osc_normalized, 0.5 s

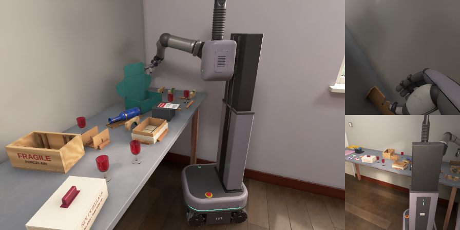R 467 -491 131, 11 26 -96, 99 -8 9, 21, tips 12 23 104, 18 56 106, 3 56 105, -10 57 102. Base. Camera 392 1116 468, -8 -92 -39, -100 8 0

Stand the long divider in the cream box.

[0.096, -0.065, -0.182, -0.011, 0.002, -0.011, 0.48, 0.000, 0.000, 0.000, 0.000, 0.000, 0.000, 0.000, 0.000, 0.000, 0.000, 0.000, 0.000, 0.000, 0.000, 0.000]
